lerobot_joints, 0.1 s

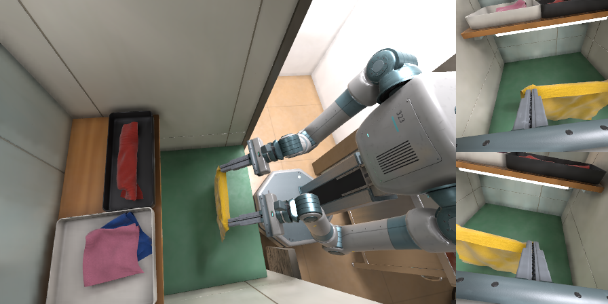R joints 12 -4 -29 129 -20 -89 17, 605 -60 1049, 83 4 -56, 5 -100 0, 3. L joints 11 3 -22 133 -14 -90 18, 602 138 1049, 83 0 -56, 1 -100 0, 2. Torso joints 848. Base. Camera 723 210 1850, -16 -38 -91, -98 14 12
{"right_j1.pos": 12.0, "right_j2.pos": -4.3, "right_j3.pos": -28.6, "right_j4.pos": 128.6, "right_j5.pos": -20.4, "right_j6.pos": -88.7, "right_j7.pos": 17.3, "right_grip.pos": 2, "left_j1.pos": 11.1, "left_j2.pos": 2.8, "left_j3.pos": -22.1, "left_j4.pos": 133.4, "left_j5.pos": -13.7, "left_j6.pos": -90.1, "left_j7.pos": 18.1, "left_grip.pos": 1, "t1.pos": 848.2, "forward.pos": 0.0, "left.pos": 0.0, "turn_left.pos": 0.0}

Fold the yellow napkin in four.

{"right_j1.pos": 12.8, "right_j2.pos": -4.0, "right_j3.pos": -27.1, "right_j4.pos": 123.7, "right_j5.pos": -18.4, "right_j6.pos": -85.9, "right_j7.pos": 18.1, "right_grip.pos": 4, "left_j1.pos": 11.8, "left_j2.pos": 3.2, "left_j3.pos": -21.5, "left_j4.pos": 128.4, "left_j5.pos": -12.3, "left_j6.pos": -87.2, "left_j7.pos": 19.1, "left_grip.pos": 0, "t1.pos": 848.6, "forward.pos": 0.1, "left.pos": -0.1, "turn_left.pos": 0.0}
